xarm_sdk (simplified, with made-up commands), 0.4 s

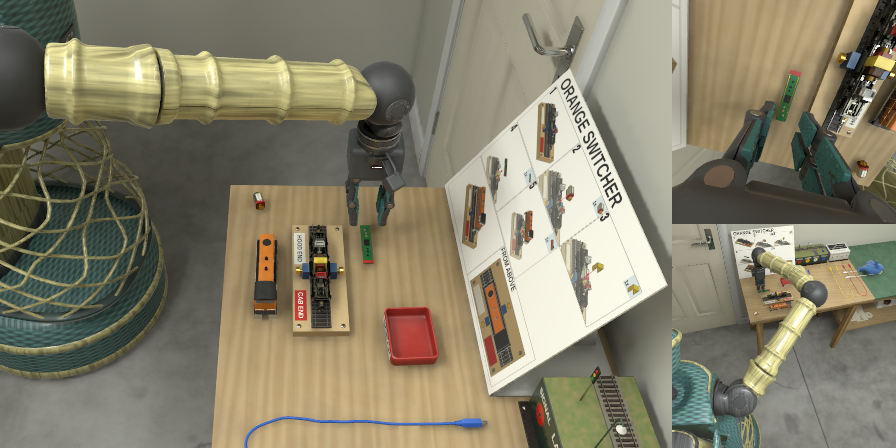R 836 -289 887, 0 0 -100, -97 -22 0, 34. Camera 871 -1079 1715, -7 67 -74, 98 18 7
arm.set_servo_cartesian([836.1, -288.7, 887.0, -179.9, 0.2, -77.1])
arm.set_gripper_position(255)

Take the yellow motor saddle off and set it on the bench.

arm.set_servo_cartesian([809.8, -353.1, 905.5, -180.0, 0.2, -77.1])
arm.set_gripper_position(259)
